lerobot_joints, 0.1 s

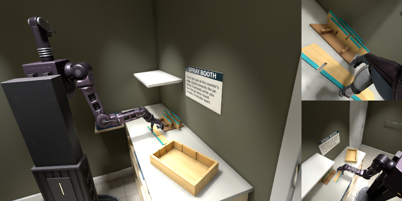R joints -3 6 66 88 4 -55 1, 223 -549 888, 0 0 -100, 40 -92 1, 68, tips 13 -1 105, 20 79 105, 5 80 105, -9 33 56, -18 33 50. Torso joints 877. Base. Camera -839 -583 1510, 94 5 -34, 2 -100 -9
{"j1.pos": -2.8, "j2.pos": 6.5, "j3.pos": 65.8, "j4.pos": 87.6, "j5.pos": 4.5, "j6.pos": -54.9, "j7.pos": 1.3, "grip.pos": 84, "thumb_x.pos": 12.9, "thumb_y.pos": -0.8, "thumb_z.pos": 104.5, "index_x.pos": 20.0, "index_y.pos": 79.4, "index_z.pos": 105.2, "middle_x.pos": 5.3, "middle_y.pos": 79.7, "middle_z.pos": 105.5, "ring_x.pos": -8.8, "ring_y.pos": 33.3, "ring_z.pos": 55.9, "little_x.pos": -18.1, "little_y.pos": 33.0, "little_z.pos": 50.0, "t1.pos": 877.4, "forward.pos": 0.0, "left.pos": 0.0, "turn_left.pos": 0.0}

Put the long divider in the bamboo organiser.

{"j1.pos": -2.7, "j2.pos": 6.6, "j3.pos": 65.7, "j4.pos": 85.9, "j5.pos": 4.4, "j6.pos": -53.4, "j7.pos": 1.2, "grip.pos": 84, "thumb_x.pos": 13.0, "thumb_y.pos": -0.7, "thumb_z.pos": 104.5, "index_x.pos": 20.2, "index_y.pos": 79.6, "index_z.pos": 105.2, "middle_x.pos": 5.2, "middle_y.pos": 79.9, "middle_z.pos": 105.5, "ring_x.pos": -8.8, "ring_y.pos": 33.3, "ring_z.pos": 56.0, "little_x.pos": -17.9, "little_y.pos": 33.0, "little_z.pos": 50.0, "t1.pos": 877.4, "forward.pos": 0.0, "left.pos": 0.0, "turn_left.pos": 0.0}
